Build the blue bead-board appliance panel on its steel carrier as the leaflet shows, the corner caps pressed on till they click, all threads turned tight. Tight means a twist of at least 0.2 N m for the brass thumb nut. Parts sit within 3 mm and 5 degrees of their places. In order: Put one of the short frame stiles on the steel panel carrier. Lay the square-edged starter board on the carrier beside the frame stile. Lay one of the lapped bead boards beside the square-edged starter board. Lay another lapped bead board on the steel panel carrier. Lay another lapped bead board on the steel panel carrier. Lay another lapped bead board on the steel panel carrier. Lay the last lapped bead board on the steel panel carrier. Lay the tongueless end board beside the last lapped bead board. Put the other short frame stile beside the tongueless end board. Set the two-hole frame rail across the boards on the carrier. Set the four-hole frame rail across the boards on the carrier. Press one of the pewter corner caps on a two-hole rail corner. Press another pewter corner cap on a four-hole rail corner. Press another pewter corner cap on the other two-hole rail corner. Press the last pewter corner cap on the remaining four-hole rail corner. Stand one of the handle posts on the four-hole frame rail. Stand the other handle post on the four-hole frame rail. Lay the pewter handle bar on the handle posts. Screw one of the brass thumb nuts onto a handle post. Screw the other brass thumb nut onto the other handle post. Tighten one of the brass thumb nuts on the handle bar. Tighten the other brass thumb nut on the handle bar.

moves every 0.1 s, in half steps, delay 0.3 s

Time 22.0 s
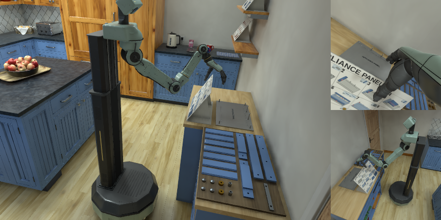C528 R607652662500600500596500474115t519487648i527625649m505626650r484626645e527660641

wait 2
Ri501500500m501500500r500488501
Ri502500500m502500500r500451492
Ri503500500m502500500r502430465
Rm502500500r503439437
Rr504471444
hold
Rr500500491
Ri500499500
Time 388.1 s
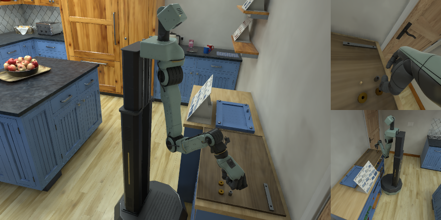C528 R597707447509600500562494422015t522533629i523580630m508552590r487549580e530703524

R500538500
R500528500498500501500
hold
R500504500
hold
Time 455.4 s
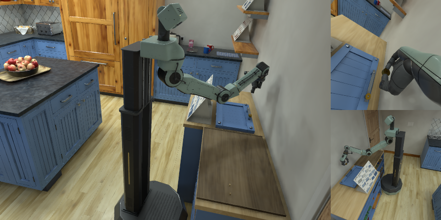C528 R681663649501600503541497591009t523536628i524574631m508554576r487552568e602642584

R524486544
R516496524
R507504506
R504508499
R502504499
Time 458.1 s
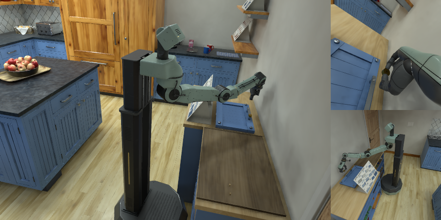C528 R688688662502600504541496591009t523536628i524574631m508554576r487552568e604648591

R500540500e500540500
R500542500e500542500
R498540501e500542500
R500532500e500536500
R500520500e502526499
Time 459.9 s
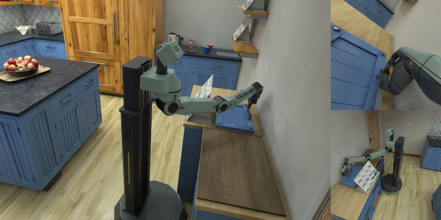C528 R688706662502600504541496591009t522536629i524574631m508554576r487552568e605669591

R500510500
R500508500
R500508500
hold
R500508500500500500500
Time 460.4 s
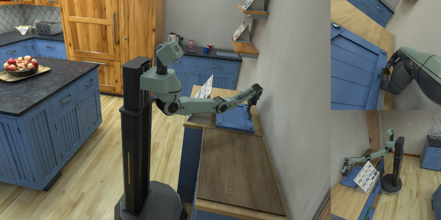C528 R688709662502600504541496591010t522535629i524574630m508554576r487552568e604670591

Rt501511496
hold
hold
R500508500498512501500
R499508498500530500500
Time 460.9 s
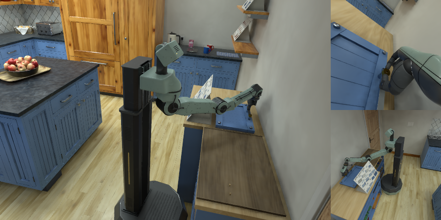C528 R688709662503600504541495591010t522535629i524574630m508554576r487552568e604671591

R499508498500538500500
R499508498498538501500
R497508499498538501500
R497508499498540501500
R499508498498540501500
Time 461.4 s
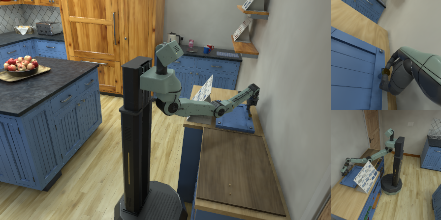C528 R688709662504600504557494582010t522535629i524574630m508554576r487552568e601679592

R497508499498538501500
R497508499500538500500
R497508499500540500500
R497506499498540501500
R497506499498538501500
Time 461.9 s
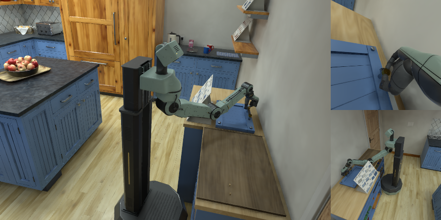C528 R688709661505600502582495556010t522535629i524574630m508554576r487552568e596686596

R497506499498526501500
hold
hold
R497506499499500503500t501510497i502488494
R496506500498500505500t501504499i501495498
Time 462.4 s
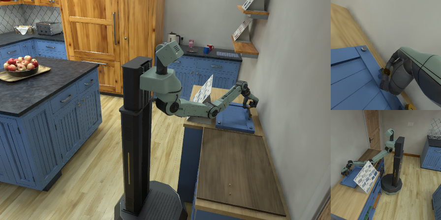C528 R688709661506600501596494526010t522535629i524574630m508554576r487552568e592686601

R493504499499500507500t500499500i500499500
R490502497497502510500i500501500
R488500496496502512500t500498500
R484498493496500512500i500499499
R487498479499494507500t500497500i500498499
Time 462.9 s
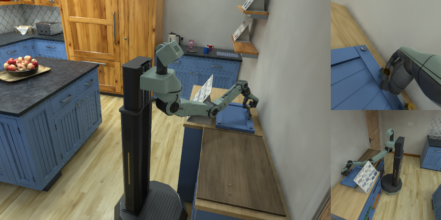C528 R687709661502600500597498526011t522535629i524576631m508554576r487552568e593683601

R489500468500490504500t500495500i500500498m500499503r500499502
R483494464499490503500t500497500i500498497m500499507r500498506
R475488471500488500500i500497497r500499506
R468494491500486500500m500500507r500499507
R466504507501488502500m500500507r500499506
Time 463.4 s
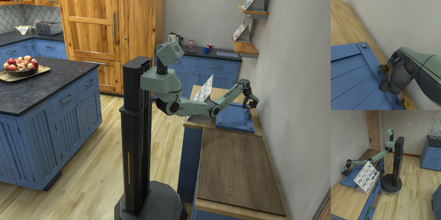C528 R685709657495600498596505529018t522532629i523584632m508554576r487552568e595682600

R473508519499488503500i500500501r500498505
R481510529499488503500m500500504r500499503
R494510535498488501500
R509512533498486501500i499502502
R522512523499486503500i499503503
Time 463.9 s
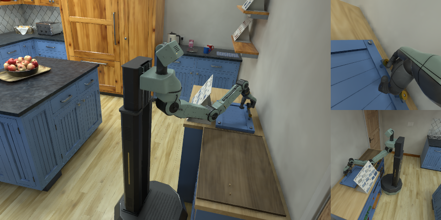C528 R678707655496600498592504539017t522530629i523581629m508553588r487549578e593690598

R531508513501490502500
R535500507500494500500i499503502
R531496503500496500500
R517498489i500500499
R506502472
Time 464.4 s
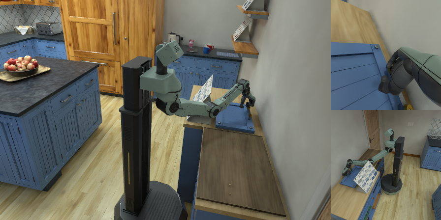C528 R681709663495600497587506550018t522530629i523582631m508553589r487549579e595683600

R503502464i500499499
R504498462i500498499
R494492464
R482486471i501495498
R469494487i501494498
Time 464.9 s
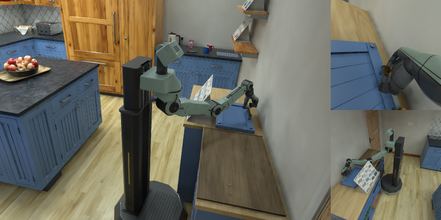C528 R686709658496600497586505551020t522530629i522586632m508553589r487549579e597682596

R463504504500500500500
R469510519i500500501
R478510530i500501501
R490510539
R505512539i499503502
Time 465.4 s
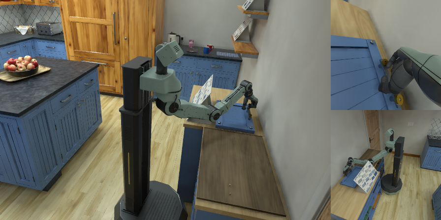C528 R680707653496600498586504551017t522530629i523581629m508553589r487549579e595689595

R521512530i499504502
R528512521i499505503
R533508513
R533502506i499504502
R520498490i500501500
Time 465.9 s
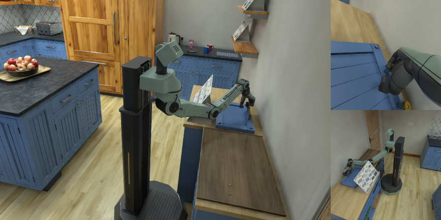C528 R680708661496600498586504551016t522530629i523579629m508553589r487549579e594685599

R504500473i500499499
R503502464
R505498464i501497499
R494492464i501495498
R481486469i501494498
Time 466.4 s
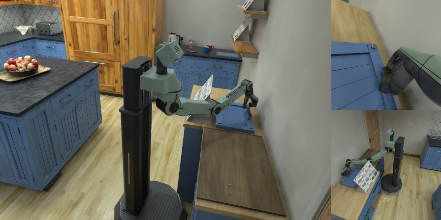C528 R685709660496600497586505551020t522530629i522585632m508553589r487549579e597680598

R469494487i501494498
R464504506
R470508521i500501501
R478510530
R490510539i499503502
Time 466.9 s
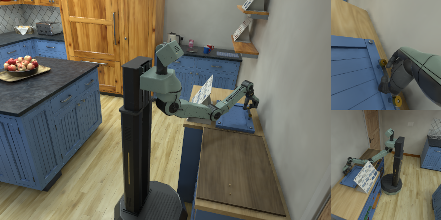C528 R682708652496600498586504551018t522530629i523581630m508553589r487549579e596688594

R506512541i499504502
R521512530
R530512520i499505503
R534508514i499505503
R533502506i499505502
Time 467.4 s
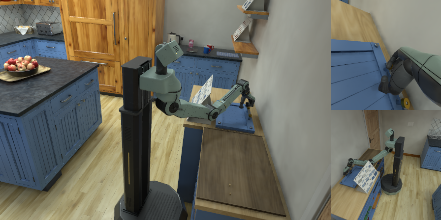C528 R678708660497600498586504551017t522530629i523579629m508553589r487549579e593687598

R517498489i500501500
R505500474i500498499
R501502480
hold
Ri501496498
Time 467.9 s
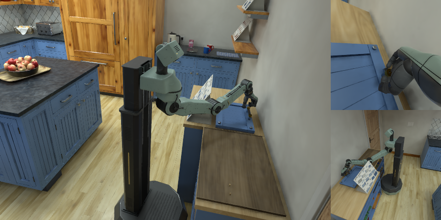C528 R685709662495600497586506551019t522530629i522585632m508553589r487549579e597678599

Ri501495498
R499500496
R501500482i501494498
R501498470
R492492464i501493498
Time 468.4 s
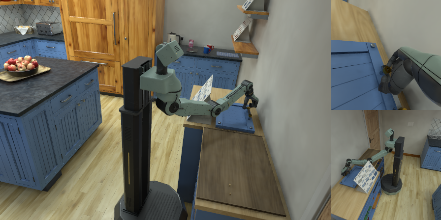C528 R686710660496600497586505551020t522530629i523585631m508553589r487549579e597681598

R479486470i501493498
R470492489i501493498
R464504506i500498500
R470508521i499502501
R478510530i499504502
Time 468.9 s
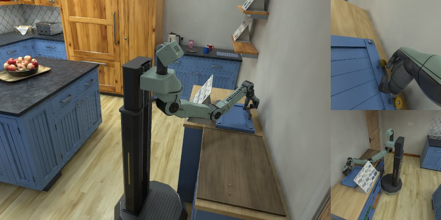C528 R683708652496600498586505551017t522530629i523579629m508553589r487549579e597686594

R489512537i499505502
R505512539i499506503
R521512530i499506503
R530512520i499507503
R533508513
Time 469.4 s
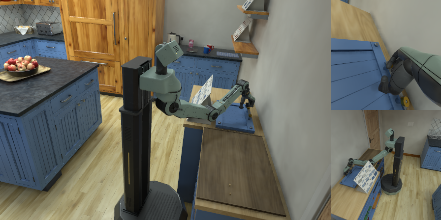C528 R678708660497600498586504551016t522530629i523579629m508553589r487549579e593688598

R533502506
R518498491i500499500
R504500473i500497499
R503500464
R505500464i500497499
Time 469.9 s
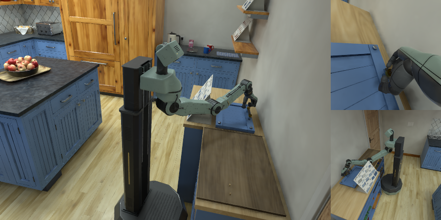C528 R685710663495600497586506551020t522530629i522586632m508553589r487549579e596678600

R494492464i501494498
R481486469i501494498
R470492488i501494498
R464504506
R470510521i500501500
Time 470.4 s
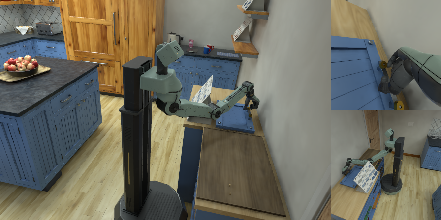C528 R685709654496600497586505551020t522530629i522585631m508553589r487549579e597684595

R478512530
R490512539i499503502
R505512539
R521512530i499504503
R530512520i499505503
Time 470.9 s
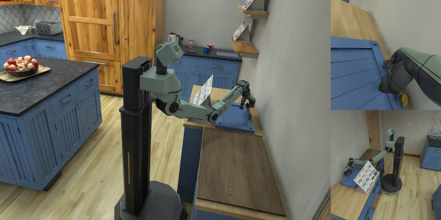C528 R678708657497600498586504551017t522530629i523579628m508553589r487549579e593691596

R533508513i499505503
R533500506
R518498491
R504500473i500499499
R506500465i500498499
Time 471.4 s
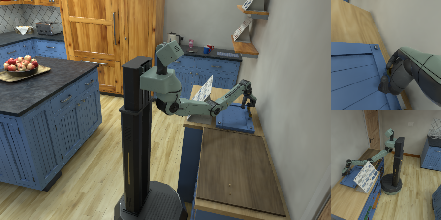C528 R684710663495600497586506551019t522530629i522584632m508553589r487549579e596681599

R507500465i501496498
R496492463
R480486467i501494498
R467492487
R464504508i500499500
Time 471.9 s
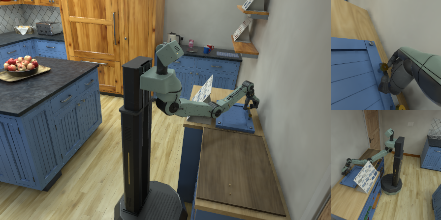C528 R686710656496600497586505551020t522530629i522586631m508553589r487549579e597682596

R470510523i500501501
R476510531i500502501
R484508541
R499508546i499504502
R522508539
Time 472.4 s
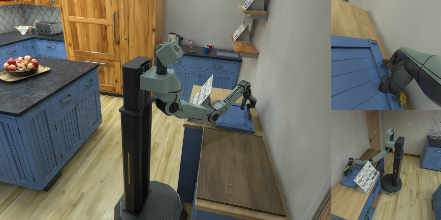C528 R679708655497600498586504550017t522530629i523580629m508553589r487549579e594691595

R540506529
R543500517i500500499
R526500490i500499499
R511500463
R509502458
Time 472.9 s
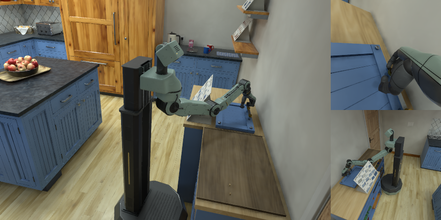C528 R683710664495600497586506551019t522530629i522583631m508553589r487549579e595681600

R509498458
R495492461i500495499
R481486469i501495499
R470494488
R464504506
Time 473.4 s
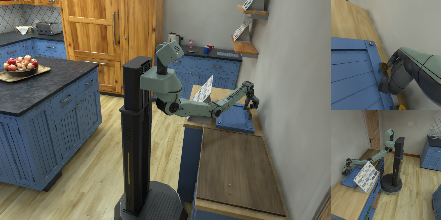C528 R686710656496600497586505551020t522530629i522586631m508553589r487549579e597682596

R468508522i500501500
R474510532
R485510543
R499508546i499502502
R521508537i499503503
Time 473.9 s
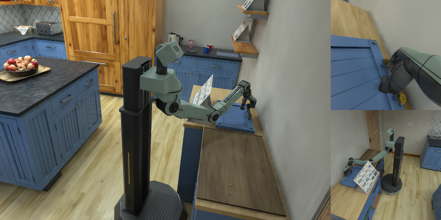C528 R679708655497600498586504550017t522530629i523580629m508553589r487549579e594691595

R542504529
R545498521i500501500
R526496511i500500499
R509498505
hold
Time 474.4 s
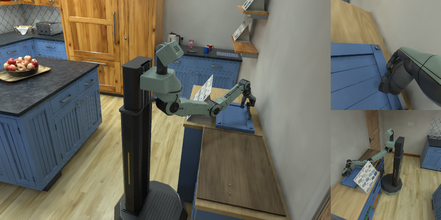C528 R683710664495600497586506551018t522530629i522583632m508553589r487549579e595681600

hold
R503494497501486497500
R504490494501474497500
R505488491502470499500
R503488492504468499500
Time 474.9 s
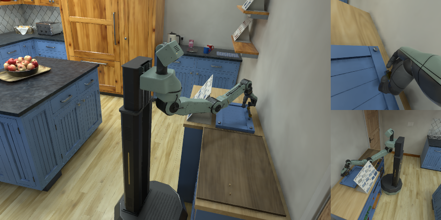C528 R685709665496600497584505555018t522530629i523583631m508553589r487549579e597676600

R503490492504470499500
R504492494502470499500
R504492494502470499500
R501492493504470499500
R503490490504470499500
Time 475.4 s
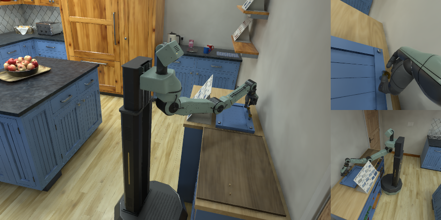C528 R686707663499600498566503575018t522530629i523583631m508553589r487549579e600674596

R505488491502472499500
R503490497502482499500
R499496498
hold
hold
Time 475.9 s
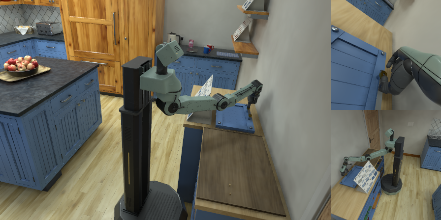C528 R688704662501600499543500590018t522530629i523583631m508553589r487549579e604665593

hold
Rt500497505i500504507m499500505
Rt500486515i501517517m499502524
Rt501473520i504532519m498527549
Rt501467514i507535510m500564553
Rt499470504i506521502m501562534
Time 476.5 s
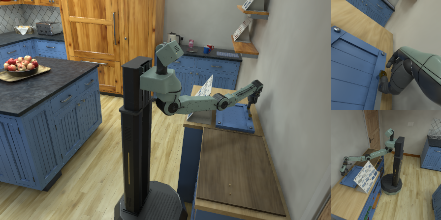C528 R687704662501600500542500591021t522529632i522585635m508552592r487549579e605664592

Rt497483499i505507500m502547511
Rt497492498i502504499m501520500
hold
hold
hold
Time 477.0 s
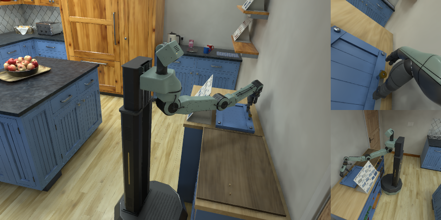C528 R687704662501600500542500591114t521488648i530622650m508620650r487549579e605664592

Rt499507501i500495501m500497500
Rt500511501i500491501m500493500
Rt500513501i500489500m500490500
Rt500512500i500489500m501489500
Rt500511500i500490500m501489500
Rt500511500i500490500m500489500
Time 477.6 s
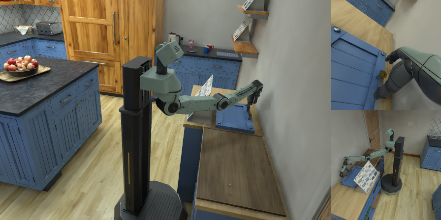C528 R687704662501600500542500591104t520496648i530618650m508620649r487549579e605664592

Rt500511500i500489500m500489500
Rt500511500i500489500m500489500
Rt500511500i500489500m500489500
Rt500510500i500489500m500489500
Rt500509500i500489500m500489500
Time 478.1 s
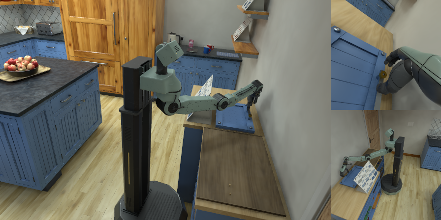C528 R687704662501600500542500591073t520511648i530603650m508605649r487549579e605664592

Rt500508500i500494500m500489500
Rt500501500i500495500m500496500
Rt500501500i500497500m500496500
Rt500498500i501500500m500500501
Rt500507499i500497499m500496499r500500499
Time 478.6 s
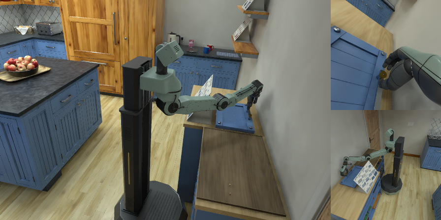C528 R687704662501600500542500591042t520526648i530586650m508587650r487549579e605664592

Rt499500500i500499500m500499500r500500501
Rt500501500i500500501
Rt500507499i500497500m500496499r500500499
Rt500500501i500499500m500500501r500499500
R500500500t500504500i500497499m500498500r500500499
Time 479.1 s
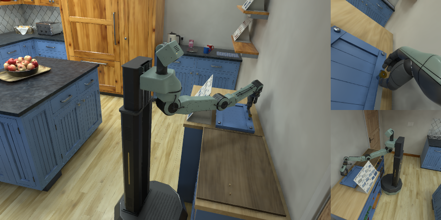C528 R687704662501600500542500591034t520530648i530583649m508583649r487549579e605664592

R500504500t500497501i500501500m500502501r500500501
R500506500501500502500
hold
hold
R499502498t500501500m500499500
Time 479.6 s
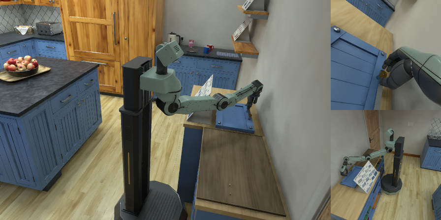C528 R687704662501600500542500591031t519531649i531581649m508582650r487548579e605664592

Rt500505500i500497500m500496500
R499504498498500501500t500506500i500496500m500495500
Rt500505500i500496500m500495500
Rt500505500i500496500m500495500
Rt500505500i500496500m500495500
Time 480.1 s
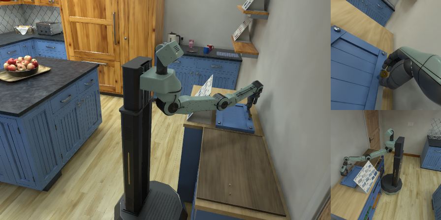C528 R687705662500600500542500591032t520531649i531582650m508582650r487548580e605664592

Rt500500499i500496500m500495500
Rt500500499i500496500m500499499
Ri500495500m500500499
Ri500495500
R499502498500504500500t501513497i499496498m500493498r500500498
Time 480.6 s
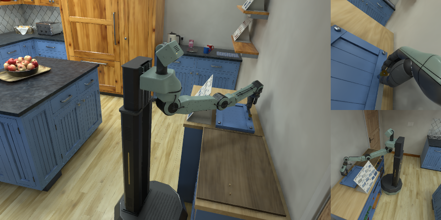C528 R687705661499600499542501591021t519535649i531575650m508575651r487548580e605663592

R499502498500516500500t503526492i498490496m499487495r500500496
R499502498500530500500t504535486i497485493m499483492
R500500500500536500500t504533487r500500496
R502500499500536500500i498485494m499482492r500500497
R502498499500536500500r500500497
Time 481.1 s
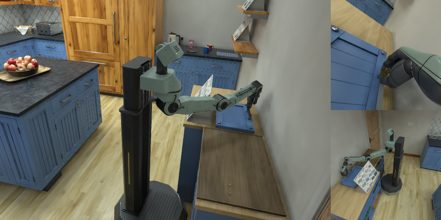C528 R687706662499600500547501588018t519537648i531573649m508574650r487548578e604667593

R502498499500536500500t506532487r500501497
R502498499497536499500
R502498499497536499500t508532487r500501497
R502498499500536500500
R502498499500536500500t509532488r500501497
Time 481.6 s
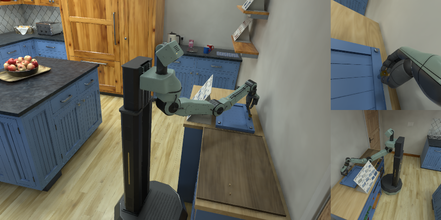C528 R687706662499600501576500564015t516538648i532571649m508574649r487549572e598679596

R502498499498538501500
R502498499497536499500t511532487r500501498
R501498497499522498500
hold
hold
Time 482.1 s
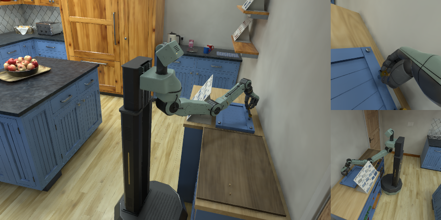C528 R687706662499600500593501538015t515538648i532570649m509574650r487550569e596680600

R503496497t509524492i497490497m499486494r500501500
Rt503508498i499497499m500495498r500501500
R504494499t500499500i500500499m500501500r500499500
Ri500501500r500499500
R501492497m500501500
R499490496500498500500t500501499i500501500m500502500
